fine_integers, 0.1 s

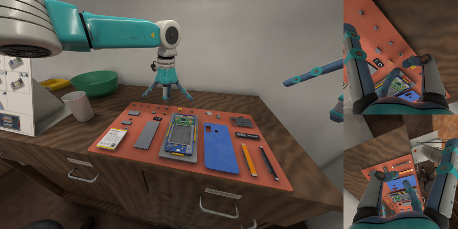R 362 -218 186, 1 1 -100, -46 89 0, 16, tips 0 -15 123, 96 0 109, 0 15 123, -96 0 109. L 552 125 63, 0 0 -100, 100 9 0, 12, tips 0 13 111, 96 0 108, 0 -12 111, -94 0 110. Base. Camera 161 19 292, 78 18 -60, 22 -98 0
36185,-21755,18626,-7498,30402,84,1631,0,-1493,12313,9595,0,10877,0,1478,12314,-9594,0,10877,55215,12525,6260,-21168,-23208,27,1168,0,1265,11095,9640,0,10842,0,-1243,11110,-9430,0,11027,0,0,0

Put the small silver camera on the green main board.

36177,-21758,18628,-7498,30401,85,1608,0,-1475,12306,9655,0,10881,0,1431,12358,-9654,0,10882,55466,12762,6005,-21173,-23219,12,1215,0,1313,11102,9605,0,10901,0,-1238,11179,-9737,0,10719,0,0,0
